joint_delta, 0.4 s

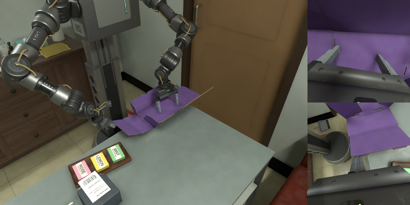R joints 58 57 -104 97 -32 7 33, 402 -280 817, 0 57 -82, 100 0 0, 0. L joints 59 9 -96 82 -66 -39 146, 477 48 797, 22 -4 -98, -18 -98 0, 110. Torso joints 848. Base. Camera 1193 -676 1609, -60 52 -61, 68 73 -5

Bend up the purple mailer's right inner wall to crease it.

R587480518620433437633501 L495500495489514504481501 T499 B500500500
